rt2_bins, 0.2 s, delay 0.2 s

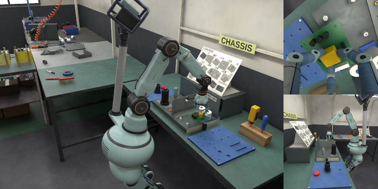R 401 -64 128, 0 -1 -100, 87 49 -1, 30, tips 0 -24 146, 18 11 145, -20 13 146. Base. Camera -565 -1111 961, 40 80 -45, 90 -45 0

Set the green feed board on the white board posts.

0 123 143 118 128 126 130 228 128 128 127 129 128 128 128 127 127 128 128 128
